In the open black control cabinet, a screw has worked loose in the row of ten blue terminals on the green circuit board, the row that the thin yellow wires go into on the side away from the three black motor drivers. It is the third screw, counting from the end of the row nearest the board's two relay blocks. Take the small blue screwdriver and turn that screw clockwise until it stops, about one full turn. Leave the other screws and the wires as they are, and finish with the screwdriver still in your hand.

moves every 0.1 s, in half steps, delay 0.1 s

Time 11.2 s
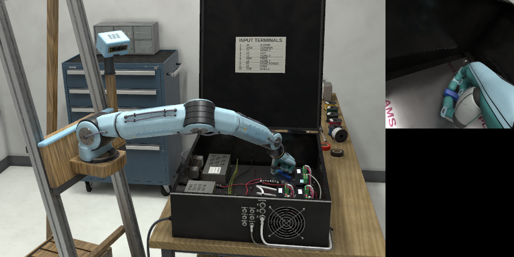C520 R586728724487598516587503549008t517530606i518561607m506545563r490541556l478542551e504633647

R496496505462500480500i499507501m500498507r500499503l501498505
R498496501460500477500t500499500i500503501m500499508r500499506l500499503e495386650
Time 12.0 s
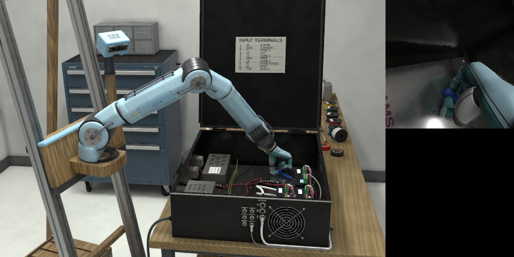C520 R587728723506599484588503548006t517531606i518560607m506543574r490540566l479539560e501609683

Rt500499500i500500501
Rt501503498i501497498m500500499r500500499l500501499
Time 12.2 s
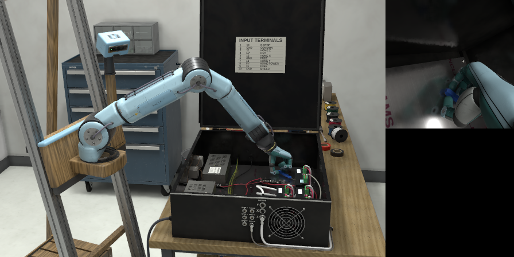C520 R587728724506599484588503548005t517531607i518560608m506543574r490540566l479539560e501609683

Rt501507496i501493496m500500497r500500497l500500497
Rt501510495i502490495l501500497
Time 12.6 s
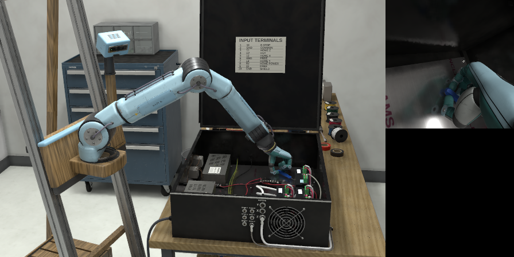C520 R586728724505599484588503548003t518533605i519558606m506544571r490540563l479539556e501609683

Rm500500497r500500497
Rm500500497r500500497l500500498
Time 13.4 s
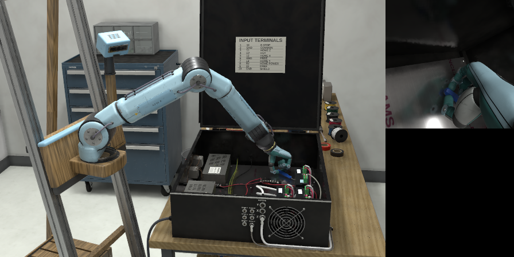C520 R586726724507599484588502548003t518534606i519558607m506544564r490541557l479541552e500607683

R492416499519506506500m500501499e475470430
R486406498531512513500t500504498i500495498r500501499e477484390
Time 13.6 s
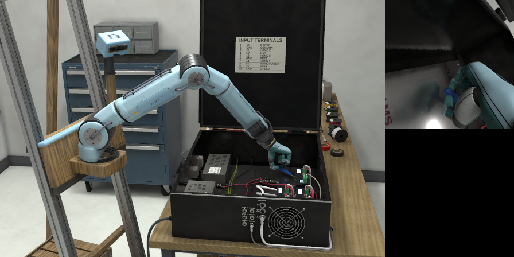C520 R586719724506599489589500546003t518534606i518558607m506545563r490541557l478542551e498604678

R480396499544518521500r500502499
R474396498555524523500
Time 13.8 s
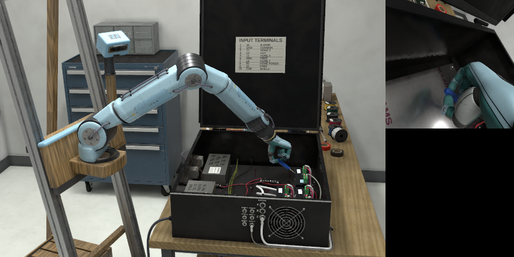C520 R584711724500600500591500542003t518533606i518559608m506545563r490542556l478542551e496603667

R472402498562526525500t500503498
R469414497564526521500i501495498
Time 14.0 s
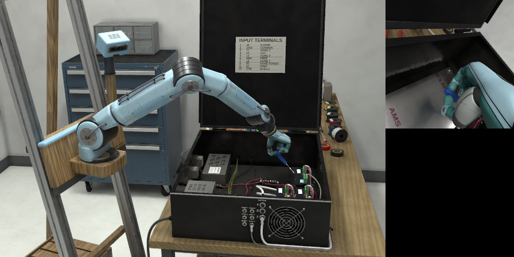C520 R582702725494598517594500535003t518533606i518559608m506545563r490543556l478542551e493604655

R469426497565528520500
R467438498566528517500
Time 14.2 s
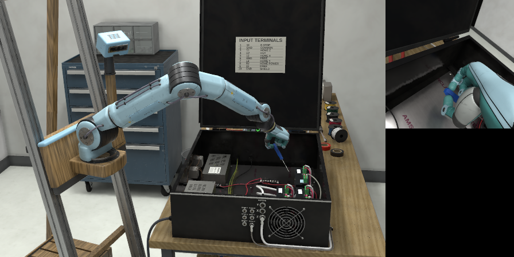C520 R579696725490593536596499527004t518533606i518559608m506545563r490543556l478542551e490606645

R468448500566528515500
R467458498567528512500
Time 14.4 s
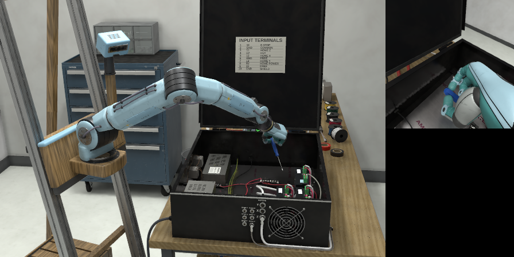C520 R577691726490584554598500519004t518533606i518559608m506545563r490543556l478542551e487609637

R468466500567528509500
R467476501568528506500
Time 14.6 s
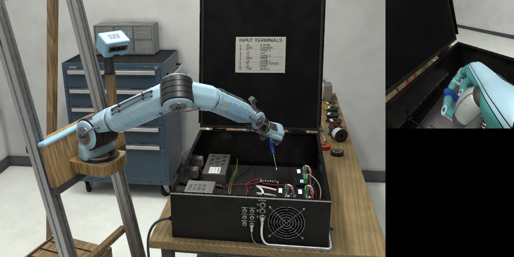C520 R574687726493571570599500510004t518533606i518559608m506545563r490543556l478542551e485612629

R467484501568528504500
R467494501568530499500e486570439
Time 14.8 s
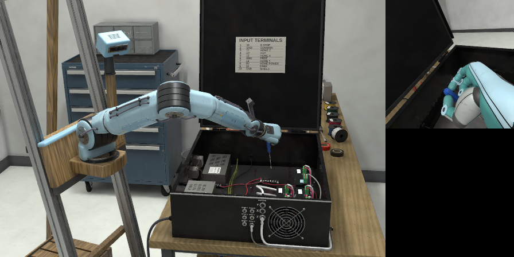C520 R572685727499556583600500502004t518533606i518559608m506545563r490543556l478542551e483617623

R467502501567530497500e494584446
R468516503563528495500e502606450
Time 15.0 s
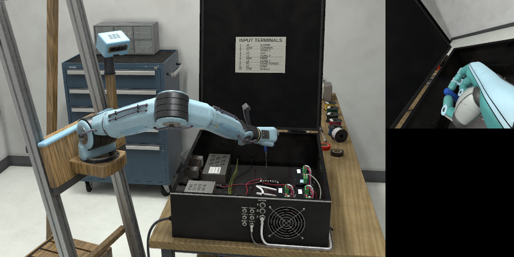C520 R569684727507538592600500493004t518533606i518559608m506545563r490543556l478542551e482623618

R470528502557524494500e505626455
R475536503544518493500
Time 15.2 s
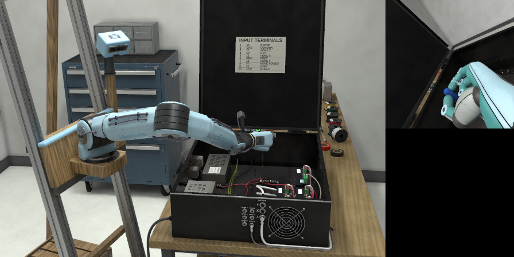C520 R567686728515521597599500485004t518533606i518559608m506545563r490543556l478542551e482633614

R484538501
R491528501
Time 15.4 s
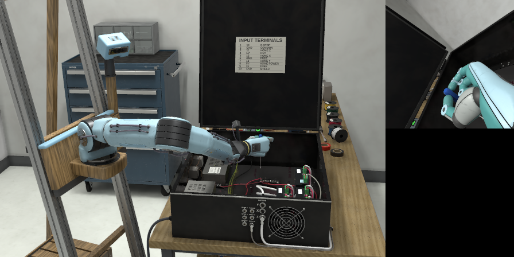C520 R566689728519511598598500481004t518533606i518559608m506545563r490543556l478542551e483642612

R495518503
hold
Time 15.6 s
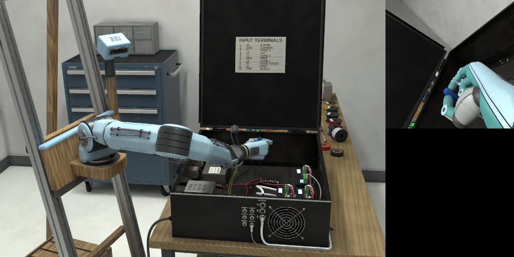C520 R565691728519510598598500480004t518533606i518559608m506545563r490543556l478542551e483644612

hold
hold
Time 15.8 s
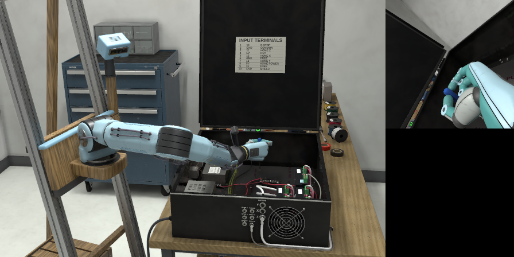C520 R565691728519510598598500481004t518533606i518559608m506545563r490543556l478542551e483645612

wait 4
R500498503
hold
hold
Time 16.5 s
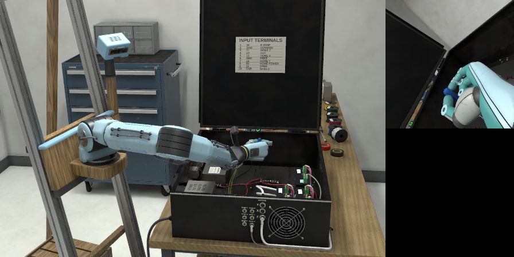C520 R565692728519510598598500481004t518533606i518559608m506545563r490543556l478542551e484645612

hold
R498502501
R498508501
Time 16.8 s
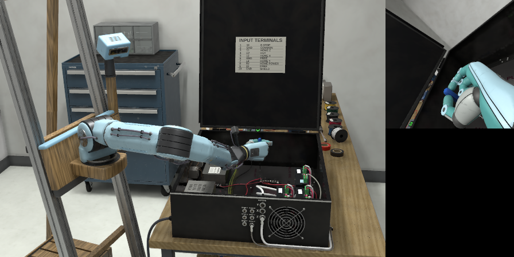C520 R565692728519510598598500481004t518533606i518559608m506545563r490543556l478542551e484645612

R498510501
R498510501
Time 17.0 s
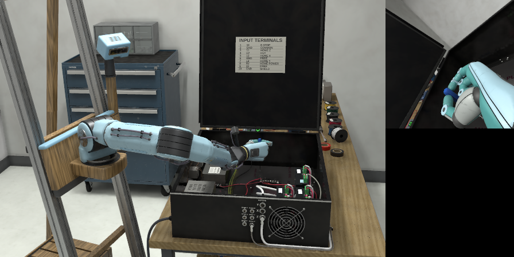C520 R565693728519510598598500481004t518533606i518559608m506545563r490543556l478542551e484646612

R498508501
R498506501
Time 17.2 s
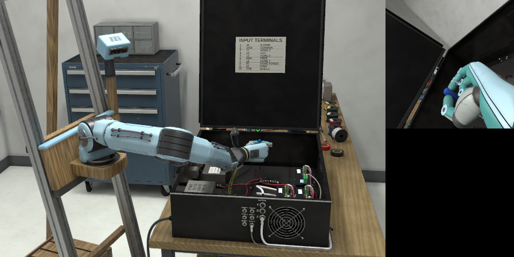C520 R565694728519510598598500481004t518533606i518559608m506545563r490543556l478542551e484647612

R496504498491500501500
R497502495481500504500
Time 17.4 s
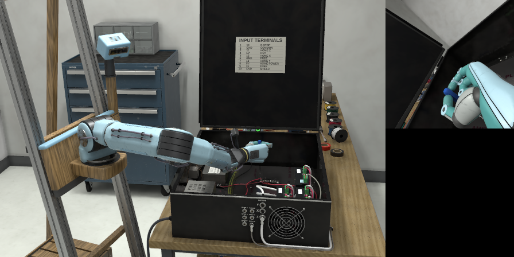C520 R565694728519510598598500481004t518533606i518559608m506545563r490543556l478542551e484647612

R495502493466500507500
R495504493454500510500
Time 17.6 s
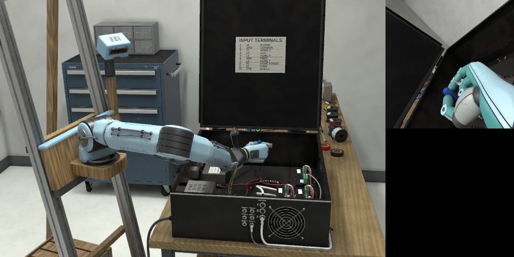C520 R565694727519517597598500480004t518533606i518558608m506545563r490543556l478542551e484639614

R495502496444500510500
R496500498438500512500
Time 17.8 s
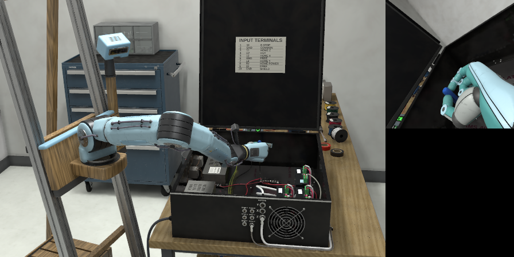C520 R565695727519530593598500481003t519533606i519558608m506545563r490543556l478542551e484624621

R497500500434500514500
R498498501434500514500
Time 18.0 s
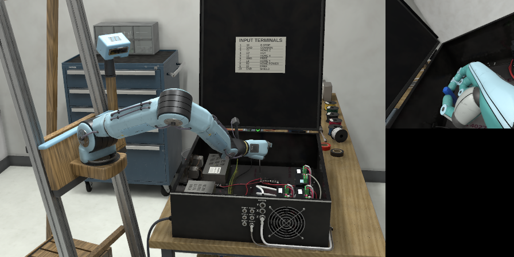C520 R565696726517547586598500481004t519533606i518559608m506545563r490543556l478542551e484608633

R498498501434500514500
R500496503433500513500
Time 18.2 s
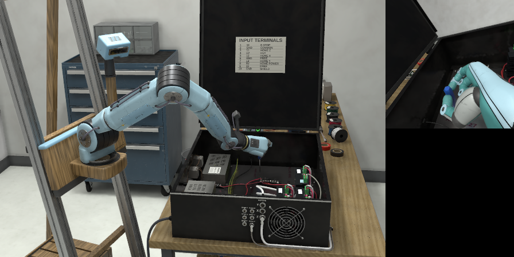C520 R565697726515560579598500481004t519533606i518559608m506545563r490543556l478542551e483601640

R500496503439502511500
R499492506445502509500
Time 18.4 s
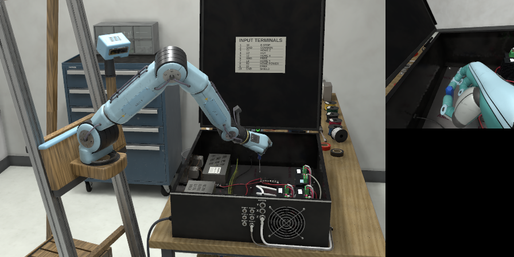C520 R565698725512577562598501481003t519533606i518559608m506545563r490543556l478542551e480586664

R500494503451502510500t498502499i501495496
R500492503455500509500
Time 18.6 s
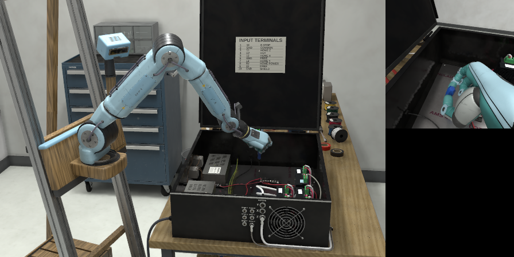C520 R565698725510586550598500480003t518534606i518559608m506545563r490543556l478542551e477581678

R500492503457500508500
R500492503459500507500
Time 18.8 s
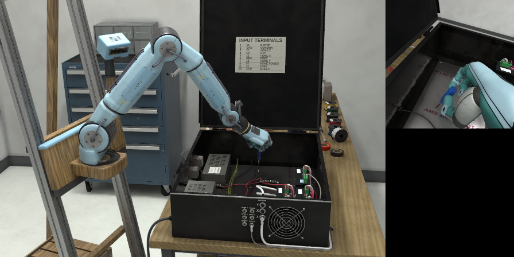C520 R565698725507592539598501480003t517534606i518559607m506545563r490543556l478542551e474579691

R499494506461500507500
R499492506463500506500
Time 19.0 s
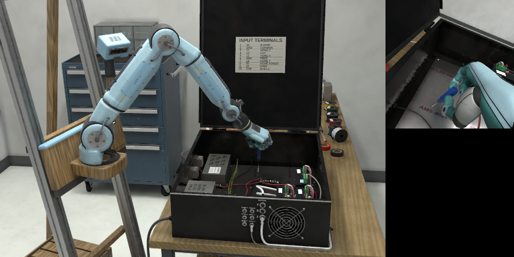C520 R564698724505596528598501481003t517534606i518559607m506545563r490543556l478542551e471578704

R500492503473500504500
R500494503484500501500
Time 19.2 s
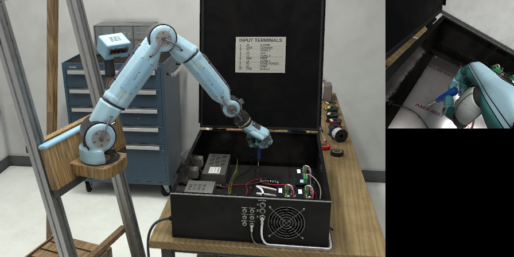C520 R565698724503598518598501481003t517534606i518559607m506545563r490543556l478542551e469579714

Rt500501500i501495498
Rt500499500i500497499m500500501r500500501l500500501
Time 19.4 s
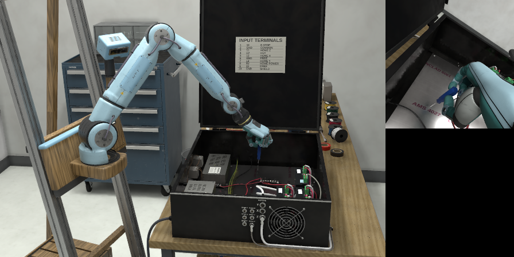C520 R565698724502599514598500480003t517534606i518559607m506545563r490543556l478542551e468580717

R497498500m500500503r500499502l500499502
Rm500499504r500499503l501499503
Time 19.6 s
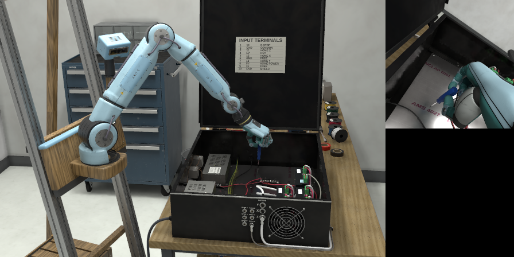C520 R565698724502599513598500480004t517533606i518558607m506545563r490543556l478542551e468580717

Rt500501500r500499503
hold
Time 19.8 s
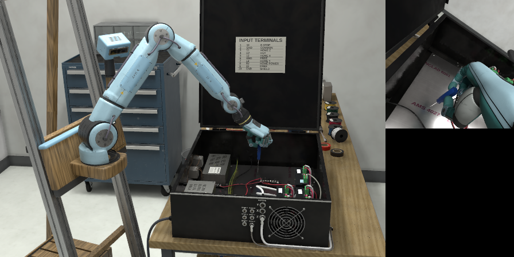C520 R565698724502599513598500480004t517532606i518558607m506544566r490542558l479541553e468580717

hold
hold
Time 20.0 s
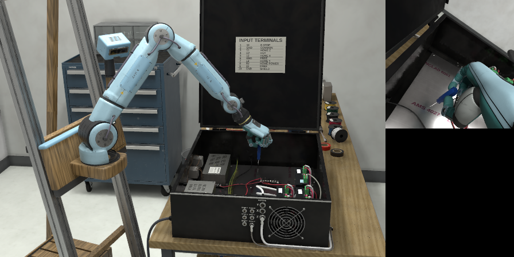C520 R565698724502599513598500480003t517533606i518558607m506544567r490542560l479541554e468580717

R497496500
R496488498e498490501
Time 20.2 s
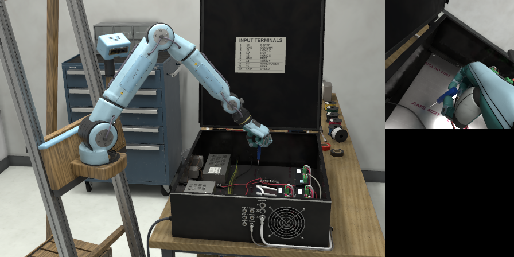C520 R565698724502599513598500480003t517533606i518558607m506544567r490542560l479541554e468580717

R497474500e498478501
R497458500e497462502
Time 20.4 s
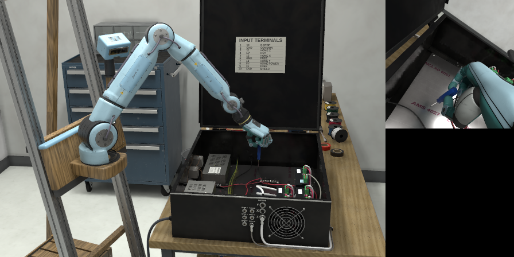C520 R564697724502599513598500480003t517533607i518558607m506544567r490542560l479541554e467578717

R497444500e496452501
R497432500e490444500
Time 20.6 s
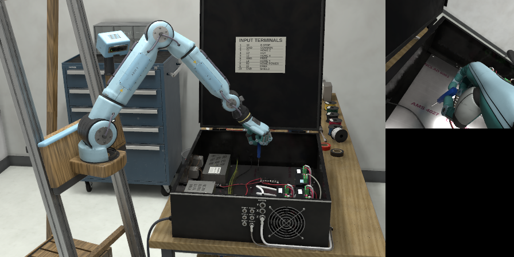C520 R564693724502599513598500480003t517533607i518558607m506544567r490542560l479541554e467574717

R498434501e492446499
R498440501e493448500
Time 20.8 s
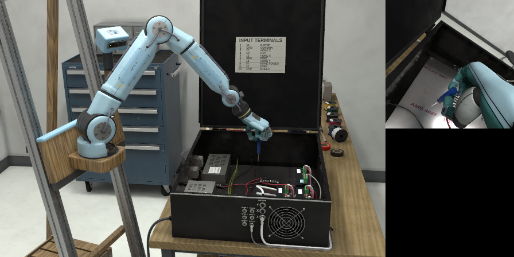C520 R564687724502599513598500480003t517533607i518558607m506544567r490542560l479541554e466569717

R498446501e496452501
R497450500e498454501
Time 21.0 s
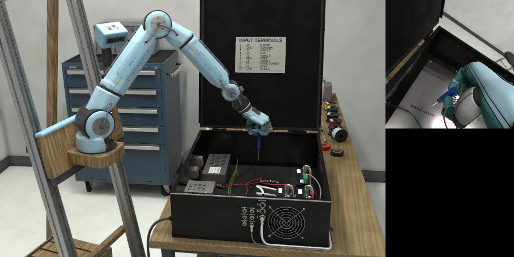C520 R564683724502599513598500480003t517533607i518558607m506544567r490542560l479541554e466565717

R497450500e498452501
R497446500e497450500
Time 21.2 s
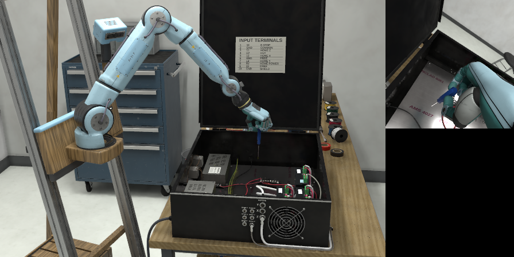C520 R564678724502599513598500480003t517533607i518558607m506544567r490542560l479541554e465561717

R499446498e497450500
R499446498e497452500
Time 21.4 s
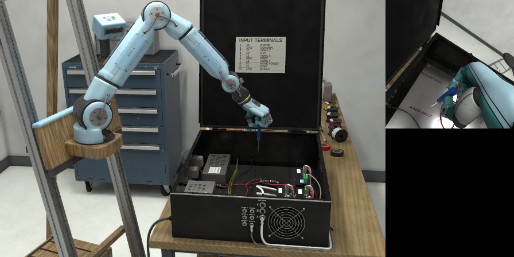C520 R564674724502599513598500480003t517533607i518558607m506544567r490542560l479541554e465557717

R500450500e500454500
R500446500e497452500
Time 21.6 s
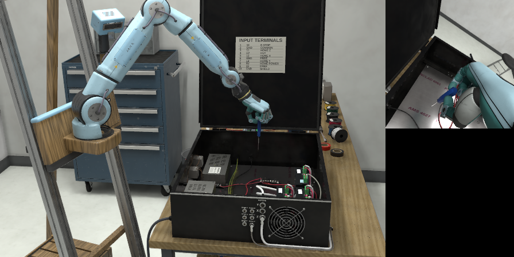C520 R564670724502599513598500480003t517533607i518558607m506544567r490542560l479541554e465553717

R500450500e500454500
R499460498e504458499
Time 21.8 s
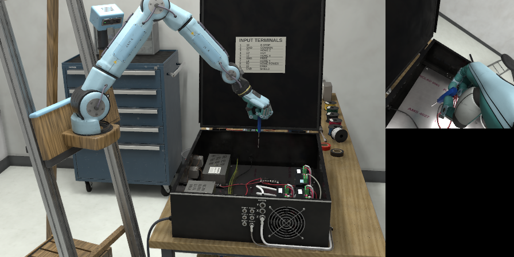C520 R564665724502599513598500480003t517533607i518558607m506544567r490542560l479541554e465549717

R499476498e507472500
Re504486499
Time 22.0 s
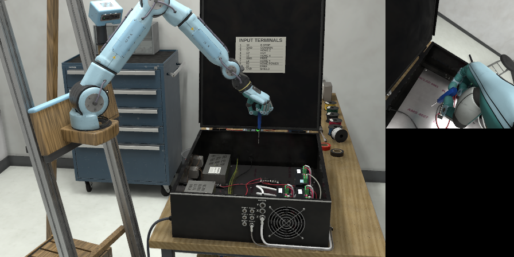C520 R564662724502599513598500480003t517533607i518558607m506544567r490542560l479541554e466546717

hold
hold
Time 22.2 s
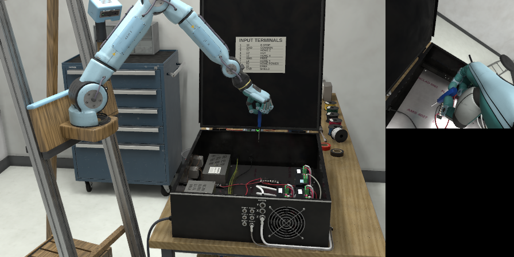C520 R565662724502599513598500480003t517533607i518558607m506544567r490542560l479541554e466545717

R494494485498490501500
R487492468495480503500
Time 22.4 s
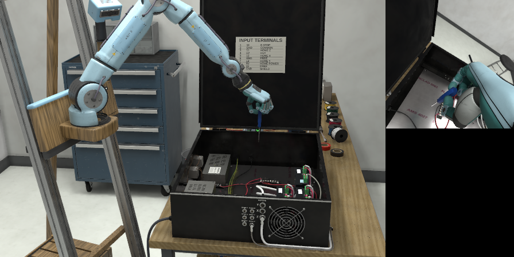C520 R565662724502599513598500480003t517533607i518558607m506544567r490542560l479541554e466545717

R478490437492468503500
R469490421491458504500
